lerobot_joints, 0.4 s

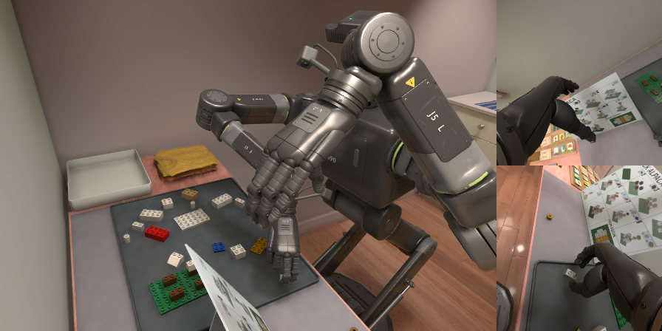R joints 106 10 -108 114 57 -50 64, 377 119 50, 0 0 -100, 56 83 0, 36, tips 15 21 124, 24 72 125, 7 72 125, -10 40 66, -21 39 60. L joints 111 42 -51 90 71 -111 38, 525 259 397, 0 0 -100, -100 0 0, 96, tips 15 12 123, 21 -106 124, 4 -106 125, -13 -107 122, -28 -104 102. Torso joints 205. Base. Camera 782 545 656, -48 -73 -48, -84 54 2
{"right_j1.pos": 106.0, "right_j2.pos": 10.3, "right_j3.pos": -107.6, "right_j4.pos": 114.0, "right_j5.pos": 56.7, "right_j6.pos": -49.9, "right_j7.pos": 63.5, "right_grip.pos": 37, "right_thumb_x.pos": 15.0, "right_thumb_y.pos": 21.5, "right_thumb_z.pos": 124.3, "right_index_x.pos": 23.7, "right_index_y.pos": 72.2, "right_index_z.pos": 125.3, "right_middle_x.pos": 6.7, "right_middle_y.pos": 72.1, "right_middle_z.pos": 125.0, "right_ring_x.pos": -9.7, "right_ring_y.pos": 40.2, "right_ring_z.pos": 66.3, "right_little_x.pos": -21.1, "right_little_y.pos": 38.9, "right_little_z.pos": 59.6, "left_j1.pos": 110.8, "left_j2.pos": 42.2, "left_j3.pos": -51.0, "left_j4.pos": 89.6, "left_j5.pos": 71.1, "left_j6.pos": -111.1, "left_j7.pos": 37.7, "left_grip.pos": 100, "left_thumb_x.pos": 15.0, "left_thumb_y.pos": 12.0, "left_thumb_z.pos": 123.1, "left_index_x.pos": 21.1, "left_index_y.pos": -105.7, "left_index_z.pos": 124.2, "left_middle_x.pos": 4.0, "left_middle_y.pos": -106.2, "left_middle_z.pos": 125.3, "left_ring_x.pos": -12.5, "left_ring_y.pos": -106.9, "left_ring_z.pos": 121.5, "left_little_x.pos": -28.1, "left_little_y.pos": -104.4, "left_little_z.pos": 102.2, "t1.pos": 204.5, "forward.pos": 0.0, "left.pos": 0.0, "turn_left.pos": 0.0}

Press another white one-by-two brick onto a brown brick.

{"right_j1.pos": 103.1, "right_j2.pos": 9.9, "right_j3.pos": -108.9, "right_j4.pos": 113.1, "right_j5.pos": 53.1, "right_j6.pos": -49.7, "right_j7.pos": 64.5, "right_grip.pos": 22, "right_thumb_x.pos": 15.1, "right_thumb_y.pos": 29.2, "right_thumb_z.pos": 124.3, "right_index_x.pos": 23.8, "right_index_y.pos": 63.3, "right_index_z.pos": 125.3, "right_middle_x.pos": 6.6, "right_middle_y.pos": 64.9, "right_middle_z.pos": 125.0, "right_ring_x.pos": -9.8, "right_ring_y.pos": 40.5, "right_ring_z.pos": 65.8, "right_little_x.pos": -21.3, "right_little_y.pos": 39.3, "right_little_z.pos": 59.3, "left_j1.pos": 110.8, "left_j2.pos": 42.2, "left_j3.pos": -51.0, "left_j4.pos": 89.6, "left_j5.pos": 71.1, "left_j6.pos": -111.1, "left_j7.pos": 37.7, "left_grip.pos": 100, "left_thumb_x.pos": 15.0, "left_thumb_y.pos": 12.0, "left_thumb_z.pos": 123.1, "left_index_x.pos": 21.1, "left_index_y.pos": -105.7, "left_index_z.pos": 124.2, "left_middle_x.pos": 4.0, "left_middle_y.pos": -106.2, "left_middle_z.pos": 125.3, "left_ring_x.pos": -12.5, "left_ring_y.pos": -106.9, "left_ring_z.pos": 121.5, "left_little_x.pos": -28.1, "left_little_y.pos": -104.4, "left_little_z.pos": 102.2, "t1.pos": 204.5, "forward.pos": -0.1, "left.pos": -0.1, "turn_left.pos": 0.0}
